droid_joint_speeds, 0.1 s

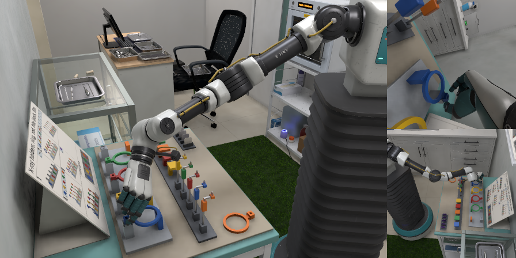R joints 21 56 50 83 -42 -87, 479 -711 91, 32 -46 -83, 87 49 7, 15, tips 15 26 124, 15 68 126, 6 43 73, -10 40 66, -22 39 59. Torso joints 448. Base. Camera 1083 -454 686, -87 -12 -48, -13 99 -1

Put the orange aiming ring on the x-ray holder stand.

[-0.70, 0.17, 0.93, -0.82, 0.46, 1.81, 0.53, 0.000, -0.120, 0.010, 0.000, 0.110, 0.010, 0.000, 0.000, 0.000, 0.000, 0.000, 0.000, 0.000, 0.000, 0.000, 0.000, 0.000, 0.000, 0.00]
